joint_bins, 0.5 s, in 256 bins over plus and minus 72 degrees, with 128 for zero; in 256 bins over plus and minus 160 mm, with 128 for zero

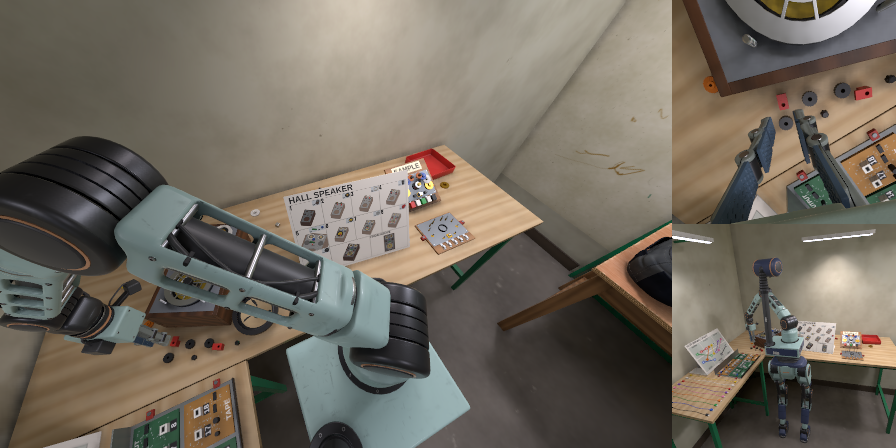R joints -55 49 10 88 -11 44 90, 293 489 897, 0 -1 -100, -36 -93 1, 28. Torso joints 419. Base. Head -24 52. Camera -11 105 1548, 56 -25 -79, -41 -91 0

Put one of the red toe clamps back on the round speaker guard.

127 133 126 128 128 122 130 51 128 128 128 128 128 128
